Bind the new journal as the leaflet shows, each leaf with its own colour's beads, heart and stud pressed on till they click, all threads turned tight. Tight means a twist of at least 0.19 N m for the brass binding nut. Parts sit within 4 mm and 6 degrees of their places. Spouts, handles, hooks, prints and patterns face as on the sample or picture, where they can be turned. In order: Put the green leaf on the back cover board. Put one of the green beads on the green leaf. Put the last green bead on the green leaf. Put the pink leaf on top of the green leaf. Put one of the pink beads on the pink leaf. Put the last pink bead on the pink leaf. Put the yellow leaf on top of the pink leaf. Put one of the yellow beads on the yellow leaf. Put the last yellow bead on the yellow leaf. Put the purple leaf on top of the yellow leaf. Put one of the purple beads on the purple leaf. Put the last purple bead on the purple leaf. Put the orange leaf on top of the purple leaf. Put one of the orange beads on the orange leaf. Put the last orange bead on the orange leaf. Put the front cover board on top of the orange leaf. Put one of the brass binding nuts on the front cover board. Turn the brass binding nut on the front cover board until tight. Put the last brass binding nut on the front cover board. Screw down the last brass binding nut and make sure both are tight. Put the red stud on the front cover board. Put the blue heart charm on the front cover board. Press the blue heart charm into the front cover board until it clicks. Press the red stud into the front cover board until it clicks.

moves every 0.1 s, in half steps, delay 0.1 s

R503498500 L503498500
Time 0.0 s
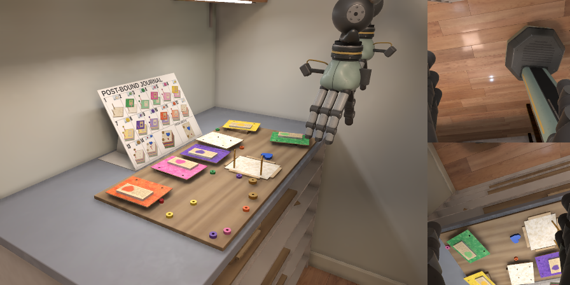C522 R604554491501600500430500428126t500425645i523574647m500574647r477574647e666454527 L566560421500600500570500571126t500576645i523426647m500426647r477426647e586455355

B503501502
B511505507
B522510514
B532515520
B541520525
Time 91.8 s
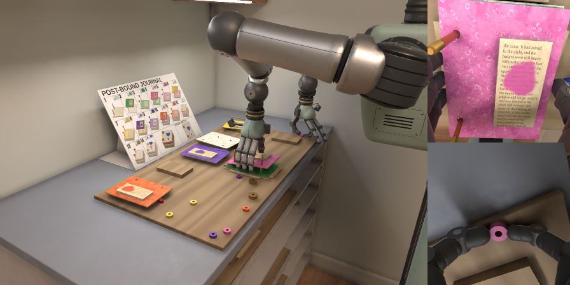C522 R596627584500600500562500422016t500482629i523602629m500516630r477602629e662523590 L533613504502600501552498585117t500570645i523434647m500434647r477435647e507511441

Rt500501499i500497503m500497499r500495504 L501432499t500502500i500497500m500496500r500496500
Ri500496503r500495504 L500442494i500498500r500497500
Ri500495504r500496503 L494456483r500498500
R500498497i500495504r500495504 L489470466e493476467
R500492497r500495504 L480478441500496500500e483480443
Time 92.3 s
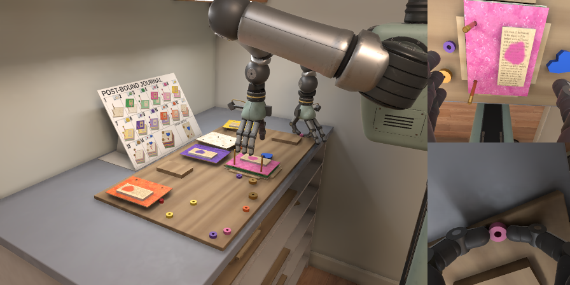C522 R596627584500600500562500422015t500482628i523597634m500515630r477596634e662524590 L532601501502600501552498585122t500571645i523431646m500431647r477431647e507502435

R500484497i500496503 L471484416500494500500e475488421
R501476496t500502500i500495503r500498501 L465490399500494500500e473494405
R501470496 L465494394500494500500e478498398
R500466497 L465496394499494499500e485502397
R500466497m500497499r500499501 L465496397500494500500e492504392
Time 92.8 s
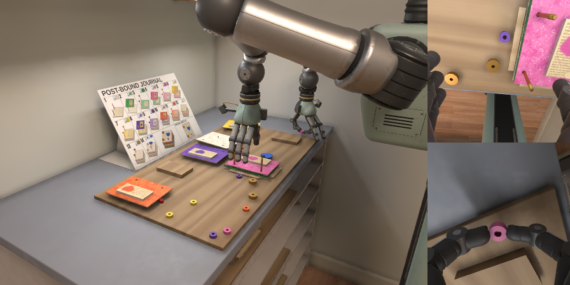C522 R596620583500600500562500422015t500482629i523590638m500515630r477592637e664522589 L523598472502600502547497588122t500571645i523431646m500431647r477431647e501500409

R501478499 L465496397499494501500
L464496395499494501500
L464496395499492501500
L465498394499492499500
Rt500502499r500501499 L464496395499494499500e533506394
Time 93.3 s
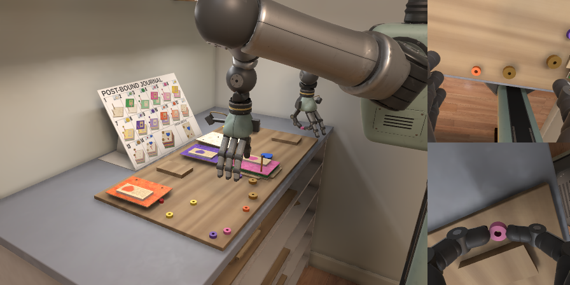C522 R596618583500600500562500422015t500482629i523590638m500514630r477591638e665522589 L513598444502600502541498591122t500571645i523431646m500431647r477431647e505504377

L464496395499494501500e541502397
L466494401499494501500e543518404
Rr500499500 L471496405499494501500
L476498428499496501500
L485498450
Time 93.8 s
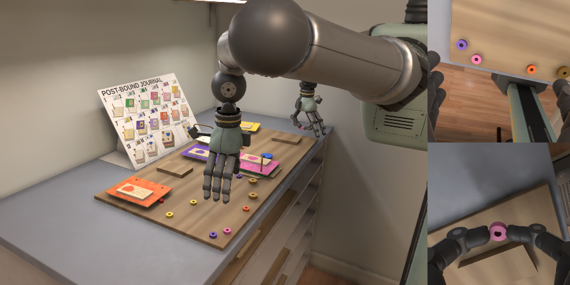C522 R596618583500600500562500422015t500482629i523590638m500514630r477590638e665522589 L506597422501600502537497593122t500571645i523431646m500431647r477431647e517511351

L493498476
hold
hold
hold
L501500499500498500500
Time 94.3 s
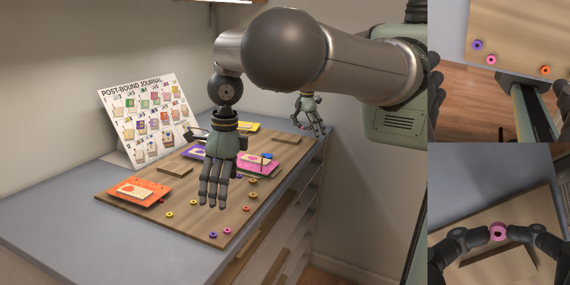C522 R596619583500600500562500422015t500482629i523590638m500514630r477590638e664522589 L505597419501600501537498593122t500571645i523431646m500431647r477431647e518512349

hold
L501498499i500498500m500499500r500498499
Lt500501500i500489497m500498500r500490497
Lt500503500i500479492m500497500r500481493
Lt500504500i500478489m500496500r500474488
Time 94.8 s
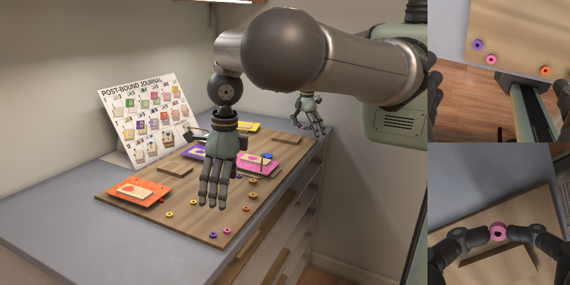C522 R596618583500600500562500422015t500482629i523590638m500514630r477590638e664522589 L505597419501600502536498593125t500572645i523420644m500429647r477421644e518512349

Li500480488
Lt500502500i500485489r500487491
hold
hold
Lr500496496
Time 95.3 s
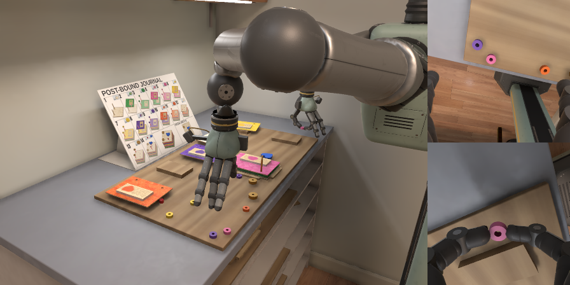C522 R596618583500600500562500422015t500482629i523590638m500514630r477590638e664522589 L505597419501600502536498593126t500576645i523398630m500426647r477401632e518512349

R496492493500502500500 L504512496t500496500m500504500
R487482484500504500500 L507534490t500493500m500507500
R468474467500508500500 L509558483t500490500m500509500
R446474446500516500500 L509578477t500489500m500510500
R434480430500520500500 L507578479499500501500t500490500m500510500e497522497
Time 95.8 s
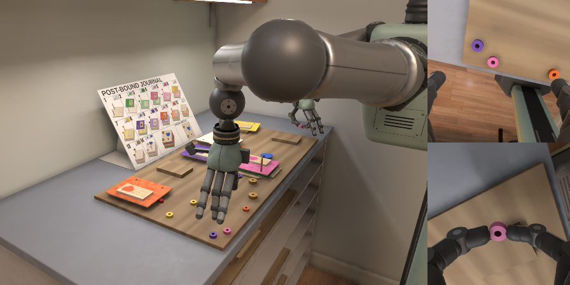C522 R589614577500600500556500417015t500482629i523590638m500514630r477590638e657519590 L506609416501600501536498593112t500566645i523397629m500436647r477401633e518517347

R425484422500520500500 L509562483t500492500m500511500
R425488422499518499500 L506534492t500494500m500511500
R425488422500518500500 L504512496t500494500m500511500
R425488422500520500500 Lt500494499m500511498
R424486421499520501500e391482476 Lt500493499m500511494
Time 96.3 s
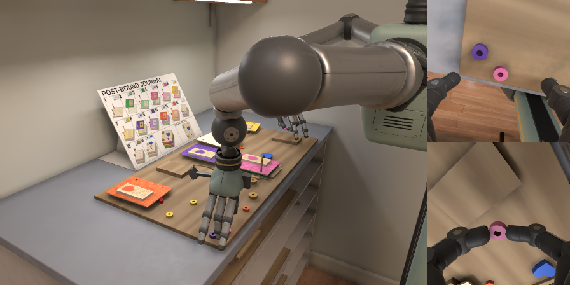C522 R567610553501600500538500408014t500482629i523590638m500514630r477590638e627513589 L507618414501600501536499593082t500555645i523397629m500455646r477401633e518520347

R424486421499518501500e394478467 Lt500492500m500511490
R425488422499518501500e397466456 Lt500491499m500510487
R427488423499518501500e401470449 Lt500491496m500510489
R424486423500518500500 L503498500t500491493m500510494
R425488422500518500500 Lt500491490m500510497
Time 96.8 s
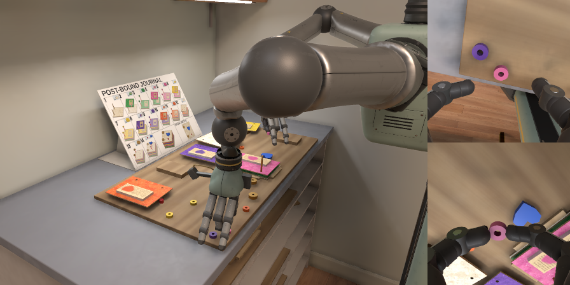C522 R546607531502600500522500402014t500482629i523590638m500514630r477590638e599506576 L507618414501600501536499593052t500542641i523397629m500472631r477401633e518520347

R427488423499518501500 Lt500491487m500506499
R425486422500520503500 Lt500490490m500505500
R427486423500520503500e425496428 Lt500491494m500502500
R428486425499518501500e432482421 Lt500493498
R432488429500516500500e438484418 Lt500494500
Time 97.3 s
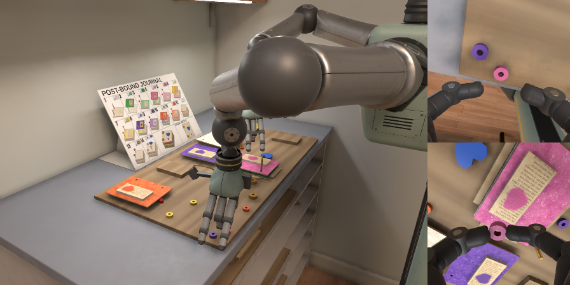C522 R527605511501600500506500400014t500482629i523590638m500514630r477590638e579505557 L507618414501600501536499593034t500529628i523397629m500477631r477401633e518520347

R442490439500514500500e449498429 Lt500495501
R459492456499510501500e466504449
R476494476500506503500
R492496491
hold
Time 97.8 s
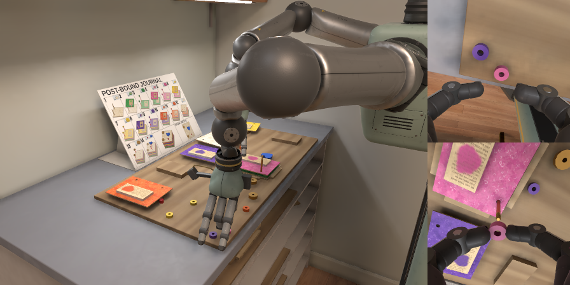C522 R517603501501600500498500400014t500482629i523590638m500514630r477590638e571504544 L507618414501600501536499593029t500524629i523397629m500477631r477401633e518520347

R504498501499500501500 L503498500
hold
hold
hold
R504500501
R506500503 L504498504
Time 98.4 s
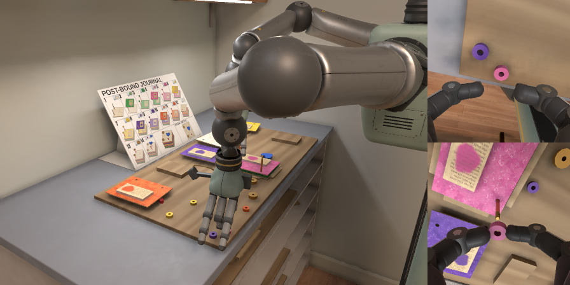C522 R517603501500600499498499400014t500482629i523590638m500514630r477590638e571504545 L507618414501600501536499593029t500524629i523397629m500477631r477401633e518520347

R504500504
L503496503
hold
hold
R504506499 L503512500
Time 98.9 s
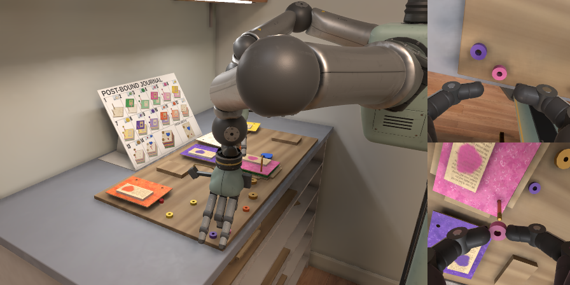C522 R517603501500600499498499400014t500482629i523590638m500514630r477590638e571505545 L507618415501600501536499593029t500524629i523397629m500477631r477401633e518519348

R504514499501500499500 L503526500501500501500e497520500
R503518500 L503532500e497528500
R501516499 L503530497e497518500
R503514500 L503522500e496512504
R504516501 L504514501
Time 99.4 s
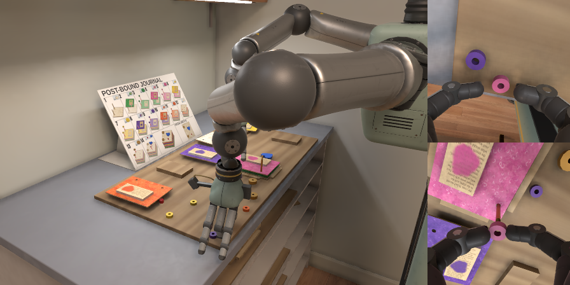C522 R517608501501600500497500400014t500482629i523590638m500514630r477590638e570507544 L507625414500600501536499593029t500524629i523397629m500477631r477401633e517524348

R504526501
R503538500 L503500500
R503544500
R503546500
R503536500
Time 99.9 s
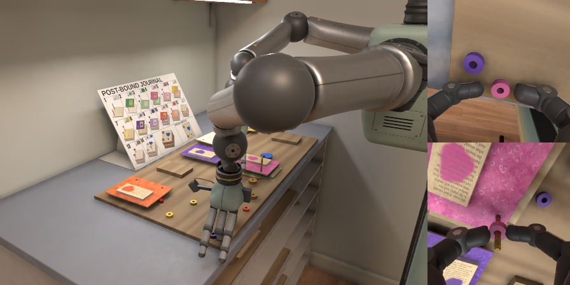C522 R517618501501600500497500400014t500482629i523590638m500514630r477590638e568514544 L507626414500600501536499593029t500524629i523397629m500477631r477401633e517525348

R503524500
R504512501 Lt500500499i500501501m500503499r500497497
Li500505504m500504499r500499499
Li500499500m500501500r500496496
Li500499499m500499500r500498498
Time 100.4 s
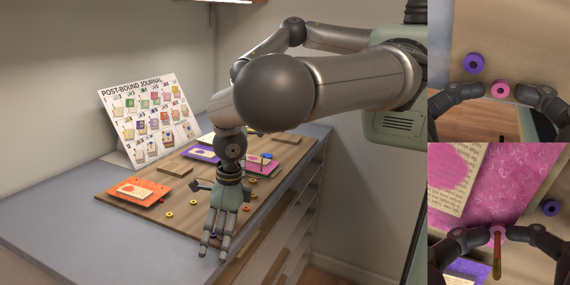C522 R517622501501600500498500400014t500482629i523590638m500514630r477590638e568516544 L507626414500600501536499593026t500524629i523399631m500480630r477403634e517525348

Rm500498500 Lt500499500m500501500r500495495
Rt500501500m500499500 L501500501500502500500t500495500m500505500
R503498500500502500500t500499500m500501500 L501504501m500505500
Lt500495500m500505500
R503496500t500498500 Lm500504501
R501484501m500501500 Lt500497501m500504501
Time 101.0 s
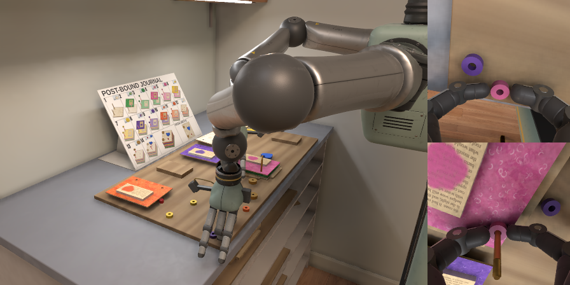C522 R518622501501600500497500400016t500482629i523590638m500515631r477590638e567516544 L507627414500600501537499593017t500520628i523398629m500484630r477402633e517525348

R501470501t500497500m500503500 Lt500497501m500504501
R503450500t500498500i500504497m500504500r500505497e506466500 Lt500501500m500501500
R503432500i500507495r500508495e510456501 Lt500500499i500504503m500502498r500498498
R503436500i500507495r500508494e510458499 Lt500498499i500506505m500504498r500499499
R504448504i500505497r500507495e510470501 Li500506505r500501500
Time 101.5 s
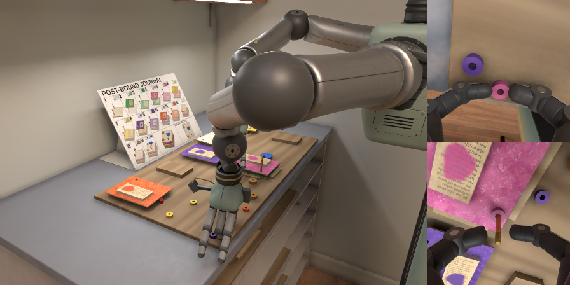C522 R517610501501600500497500400022t500479629i523595635m500519631r477596634e570508545 L507627414500600501537499593015t500519628i523400631m500486630r477403634e517524348

R506462523i500504497r500505496 L503500500i500505504m500503500
R510478547500502500500i500504497 L503498500i500505504r500499499
R514490576500506500500i500504497 L503492500
R518500598500508500500 L503486500i500504502
R521506606500510500500 L504478501
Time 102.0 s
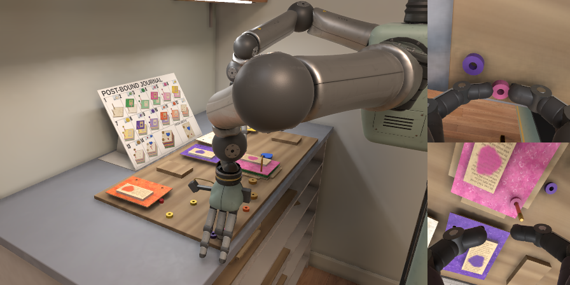C522 R519603513501600500494500400023t500479629i523602629m500519631r477602629e577504555 L507626414500600501537499593014t500519629i523407637m500487631r477407637e517524348

R522508608499510501500e544502552 L504472501
R522508610501510501500 L503468500
R521506609501508501500 L501466499
R519508610500510500500 L503478500
R521510609500510500500
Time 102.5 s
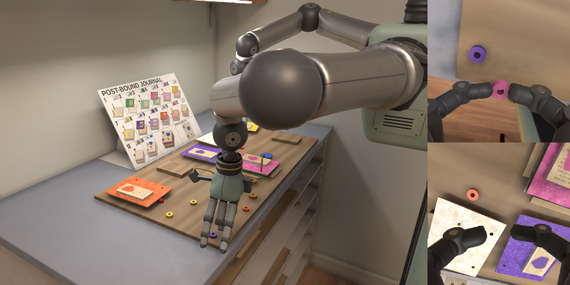C522 R524606546501600500484500401023t500479629i523603629m500519631r477602629e589506568 L507618414500600502537498593014t500518629i523409638m500487631r477407637e519523346

R521510609500508500500e532506527 L501498501
R521508609500508500500e528506523
R521506609501510501500e525506520
R521508609501510501500
R521508609501510501500
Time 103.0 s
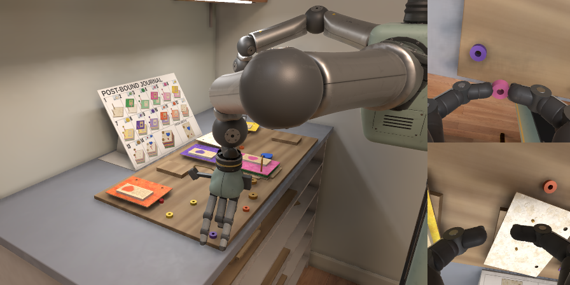C522 R528609576500600499475499403023t500479629i523603629m500519631r477602629e598508575 L507618414500600501537499593014t500518629i523409638m500487631r477407637e519523346

R519508608500510500500
R519508605500508500500e499532507
R518508595501508501500
R517506574
R511500551503504500500
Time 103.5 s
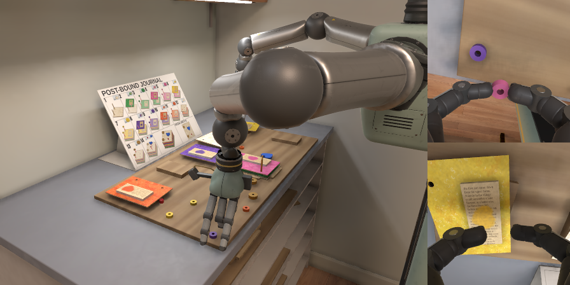C522 R532611603500600499468499405023t500479629i523603629m500519631r477602630e599514578 L507618415500600501537499593014t500518629i523409638m500487631r477407637e519523346

R507500524
R503500506
hold
hold
hold
